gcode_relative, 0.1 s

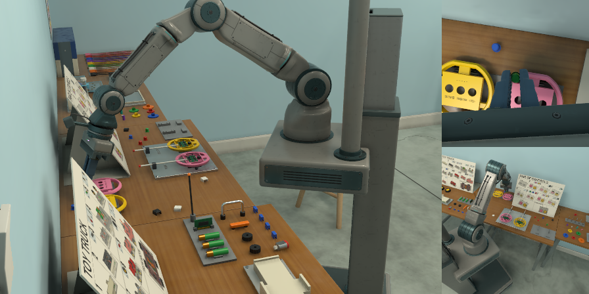R 606 403 63, 27 27 -92, 70 -71 -1, 11. Base. Camera -94 1601 674, 24 -90 -37, -97 -25 -3

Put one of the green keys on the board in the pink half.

G91 G1 X-17.6 Y-13.4 Z0.5 A0.1 B0.3 C4.8 S7.2
